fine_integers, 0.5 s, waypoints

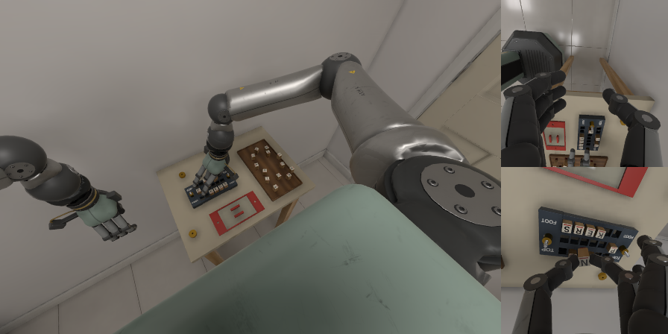R 499 -113 898, 14 18 -97, -33 94 13, 10, tips 0 -15 144, 23 78 145, 0 13 146, -23 79 145. L 471 200 949, 0 0 -100, 100 0 0, 52, tips 0 35 145, 23 -34 147, 0 -34 147, -23 -34 147. Base. Head -31 56. Camera 117 -37 1501, 48 -29 -83, -52 -85 0
49912,-11315,89752,-4820,29283,2315,1030,0,-1541,14449,2303,7761,14502,0,1259,14629,-2303,7903,14491,47148,19978,94858,-22237,-22146,31,5178,0,3539,14501,2303,-3409,14655,0,-3409,14654,-2303,-3410,14654,0,0,0,-5479,9725

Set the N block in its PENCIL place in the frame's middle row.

50621,-8233,86752,-43,29731,3177,0,0,-360,13940,2303,7740,14514,0,-625,13728,-2303,7864,14509,47084,19970,94776,-22274,-22150,174,5147,0,3473,14521,2303,-3418,14648,0,-3419,14648,-2303,-3419,14647,1,15,0,-5374,9731
